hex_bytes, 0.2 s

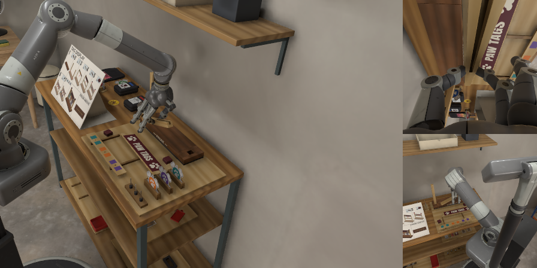R -117 774 1217, -9 98 15, -81 2 -59, 16, tips 0 -19 175, 30 97 175, 0 20 178, -30 102 174. Base. Camera 937, 6 57 82, 99 -10 0

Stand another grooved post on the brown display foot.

93D72565284DB78809FD28008008008007D480D800800800800800800800800800
